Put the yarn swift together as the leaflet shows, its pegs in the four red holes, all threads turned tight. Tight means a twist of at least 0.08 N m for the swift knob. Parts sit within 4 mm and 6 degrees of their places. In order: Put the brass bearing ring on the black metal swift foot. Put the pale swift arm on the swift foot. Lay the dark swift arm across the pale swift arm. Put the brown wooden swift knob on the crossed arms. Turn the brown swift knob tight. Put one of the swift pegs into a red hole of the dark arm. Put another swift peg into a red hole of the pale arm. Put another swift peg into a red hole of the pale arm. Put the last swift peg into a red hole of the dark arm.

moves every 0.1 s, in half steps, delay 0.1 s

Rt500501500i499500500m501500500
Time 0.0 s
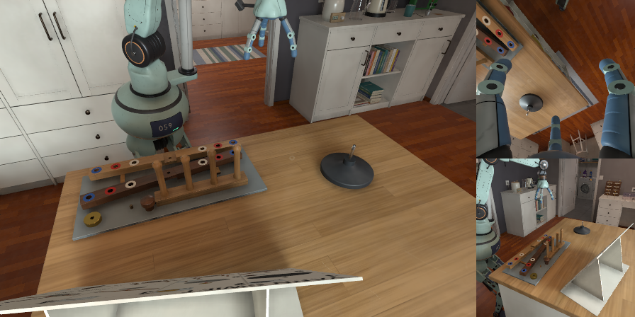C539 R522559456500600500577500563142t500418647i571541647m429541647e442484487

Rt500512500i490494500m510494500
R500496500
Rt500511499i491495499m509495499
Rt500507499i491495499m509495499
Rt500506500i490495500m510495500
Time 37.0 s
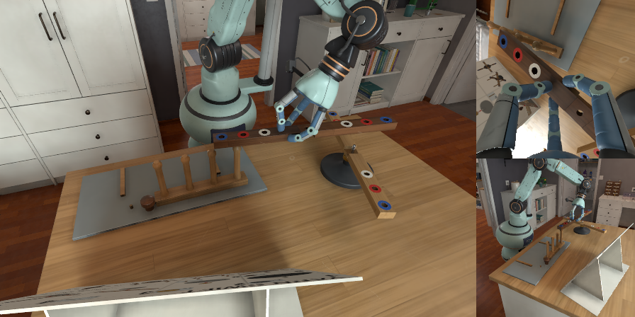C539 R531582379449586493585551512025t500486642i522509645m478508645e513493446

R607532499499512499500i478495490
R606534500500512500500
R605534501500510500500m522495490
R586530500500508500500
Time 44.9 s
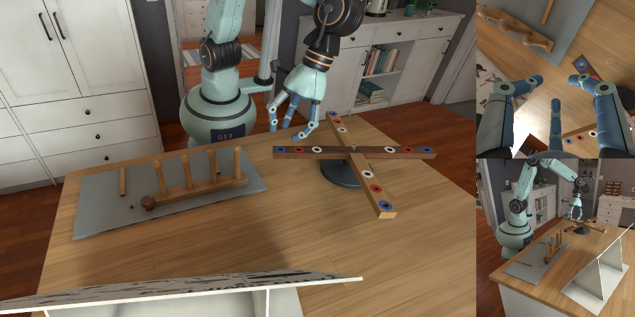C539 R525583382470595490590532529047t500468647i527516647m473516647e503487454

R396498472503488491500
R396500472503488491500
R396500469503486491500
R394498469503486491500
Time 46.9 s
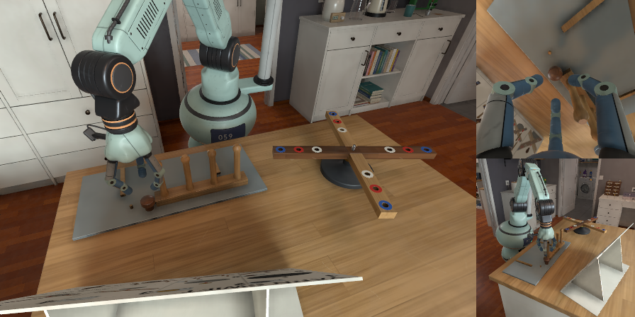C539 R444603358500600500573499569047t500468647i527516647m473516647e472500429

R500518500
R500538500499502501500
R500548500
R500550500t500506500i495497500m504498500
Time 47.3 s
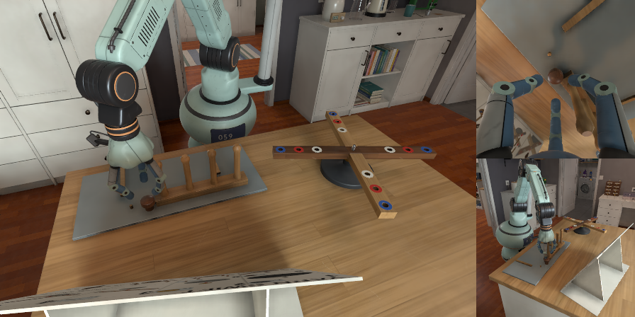C539 R444609358500600500573500568047t500468647i527516647m473516647e471502427

R500546500
R500540500t500506500m504497500
R500522500t500505500i496497500m504497500
R500508500i497498500m504497500
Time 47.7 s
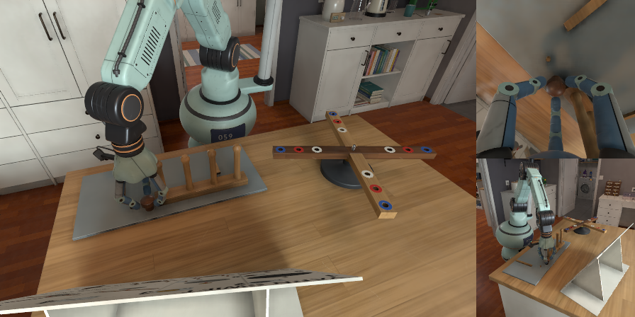C539 R444618358500600500573500568035t500475647i522513647m477513647e470505424

Rt500506498i492495497m507496498
Rt500503500i497498500m504498500
Rt500508497i491495496m509495496
Rt500515493i482490490m518490490
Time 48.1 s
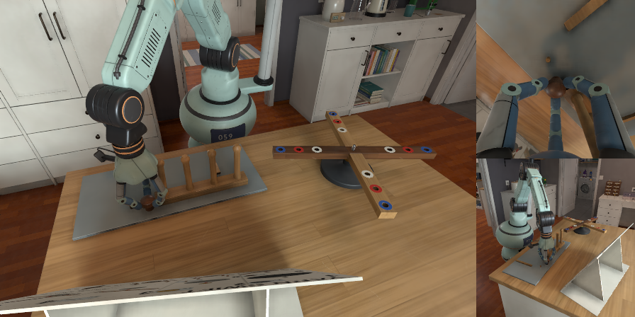C539 R444618358500600500573500568029t500478647i520511647m480511647e470506424

Rt500519490i476486485m523487486
Rt500517491i479488487m521488488
Rt500517492i478487487m521488488
Rt500518491i476486486m523487486
Rt500520490i475485484m525486485
hold
R500494500i474485483m525485484
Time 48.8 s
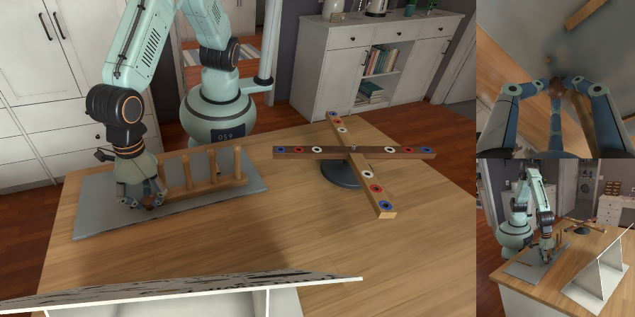C539 R444618358500600500573500568026t500480646i518511646m481511646e470505424

R500472500499494499500
R500444500499488499500
R500416500500484500500
R500400500501480501500
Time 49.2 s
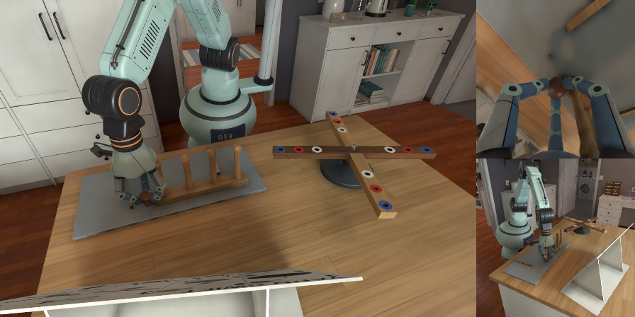C539 R444612358500600499570500571026t500480646i518511646m481511646e471503427

R503392500500478500500
R510394501501476499500
R535406509501474499500
R564426515500472500500
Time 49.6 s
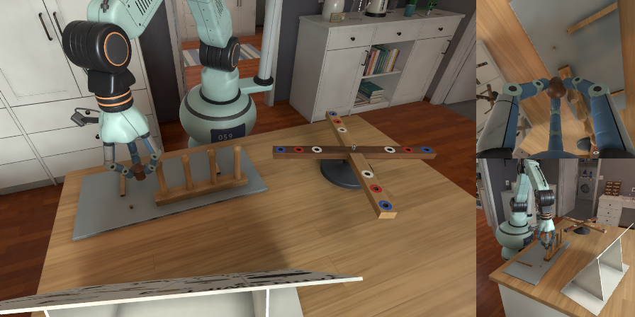C539 R445589358500600499558501582026t500480646i518511646m481511646e474496434

R587456523500474500500
R601482525503476500500
R605494527503478500500
R608498527501478499500
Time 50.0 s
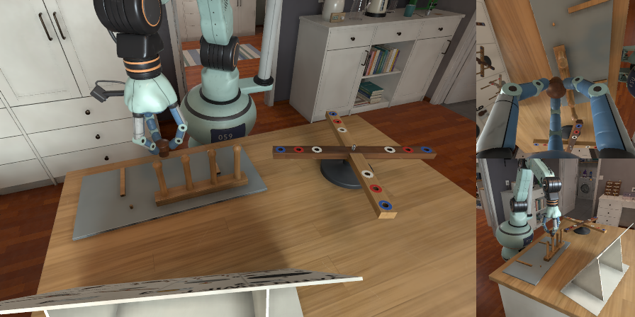C539 R462579363500600500541501591026t500480646i518511646m481511646e481490443

R606500528500478497500
R605500527501478499500
R605500527500478500500
R605500527501480499500
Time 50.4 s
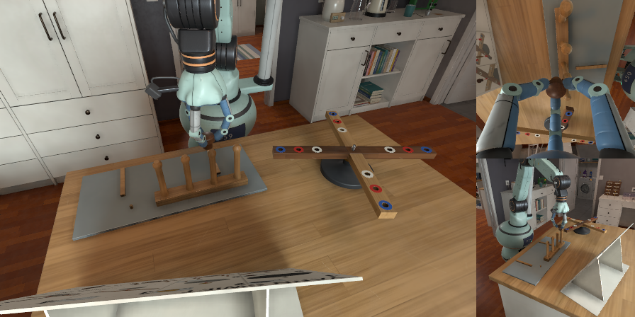C539 R485578369500600500525500597026t500480646i518511646m481511646e488486450

R608500527501478499500
R608500527500478497500i475485484m526486484
R608500527500478497500
R606500528501478499500
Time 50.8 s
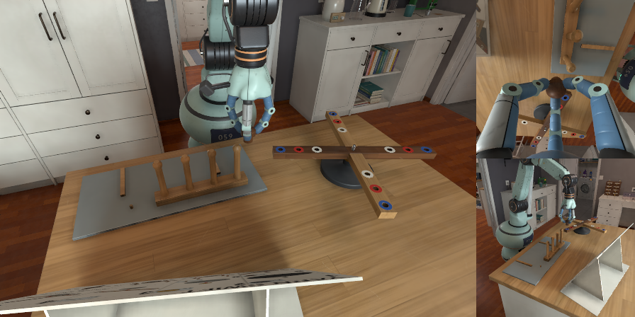C539 R508578375500600500509500600026t500480646i518511646m481511646e493485454

R606500528501478499500
R605500527500480497500
R605500527500480497500
R608500527501478499500
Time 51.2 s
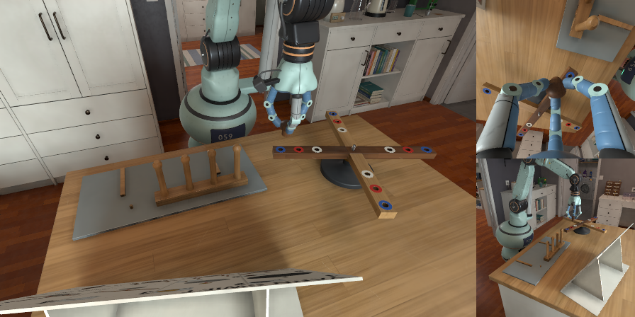C539 R531578381500600500493500600026t500480646i518511646m481511646e498485455

R606500525501478499500
R606502525501478499500
R605500527499480499500
R605502527499478499500
